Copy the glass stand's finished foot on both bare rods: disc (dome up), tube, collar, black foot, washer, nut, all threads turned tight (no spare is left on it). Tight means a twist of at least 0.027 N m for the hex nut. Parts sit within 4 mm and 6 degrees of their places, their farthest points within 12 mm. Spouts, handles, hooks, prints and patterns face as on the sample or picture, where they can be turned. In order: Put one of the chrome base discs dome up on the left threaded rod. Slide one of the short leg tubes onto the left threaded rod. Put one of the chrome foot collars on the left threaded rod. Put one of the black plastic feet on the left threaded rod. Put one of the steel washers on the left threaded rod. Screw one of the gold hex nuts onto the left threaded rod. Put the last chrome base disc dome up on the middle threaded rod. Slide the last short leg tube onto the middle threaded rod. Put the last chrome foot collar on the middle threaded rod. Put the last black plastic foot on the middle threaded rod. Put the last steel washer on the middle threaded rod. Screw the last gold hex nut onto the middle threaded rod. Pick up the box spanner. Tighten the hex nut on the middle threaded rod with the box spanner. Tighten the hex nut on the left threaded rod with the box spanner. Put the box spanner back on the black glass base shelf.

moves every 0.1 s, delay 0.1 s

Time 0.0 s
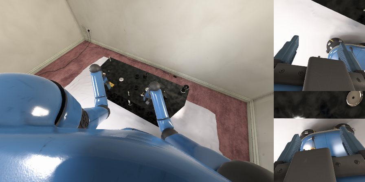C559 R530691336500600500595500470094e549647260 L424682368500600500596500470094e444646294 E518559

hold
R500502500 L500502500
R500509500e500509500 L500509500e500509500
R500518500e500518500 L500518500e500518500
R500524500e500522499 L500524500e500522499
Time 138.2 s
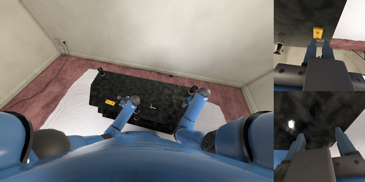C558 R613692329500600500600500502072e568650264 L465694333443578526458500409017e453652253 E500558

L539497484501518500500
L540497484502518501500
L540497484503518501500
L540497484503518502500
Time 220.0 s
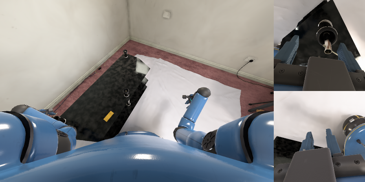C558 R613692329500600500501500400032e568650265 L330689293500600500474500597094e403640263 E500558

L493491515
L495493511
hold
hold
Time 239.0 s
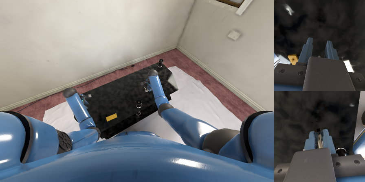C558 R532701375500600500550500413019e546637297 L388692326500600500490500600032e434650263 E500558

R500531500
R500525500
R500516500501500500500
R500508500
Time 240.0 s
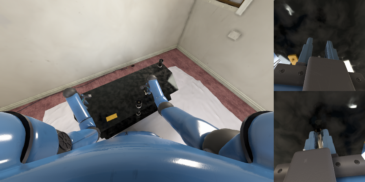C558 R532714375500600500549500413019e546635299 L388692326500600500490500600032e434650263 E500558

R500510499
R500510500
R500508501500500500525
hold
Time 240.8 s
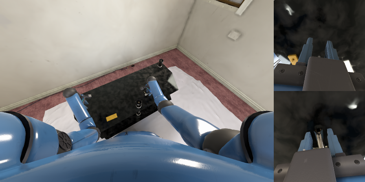C558 R532719375500600500549500413044e545633301 L388692326500600500490500600032e434650263 E500558

hold
hold
R500491499500500500516
R500480499
R500469500
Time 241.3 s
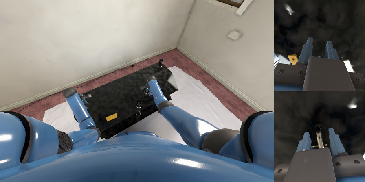C558 R532716375500600500549500413045e545634300 L388692326500600500490500600032e434650263 E500559

R500462501
R500460500
R500463500
R500472500
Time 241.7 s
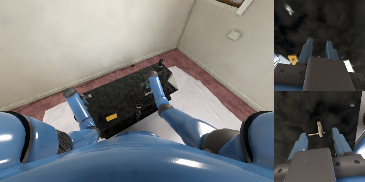C558 R532698375500600500549500413060e546637296 L388692326500600500490500600032e434650263 E500558

R500481500
R500490500
hold
hold
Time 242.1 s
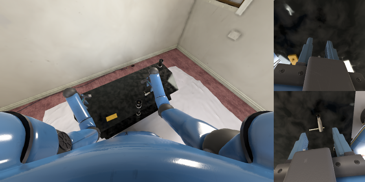C558 R532693375500600500549500413060e546637297 L388692326500600500490500600032e434650263 E500558

hold
hold
hold
hold
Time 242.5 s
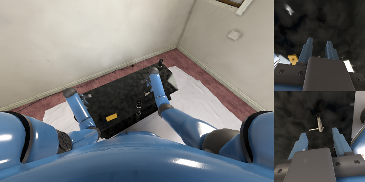C558 R532693375500600500549500413060e546637297 L388692326500600500490500600032e434650263 E500558

hold
hold
hold
hold
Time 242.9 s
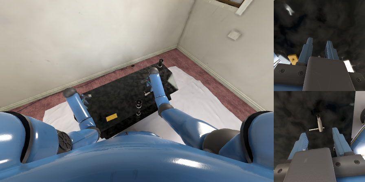C558 R532693375500600500549500413060e546637297 L388692326500600500490500600032e434650263 E500558

done
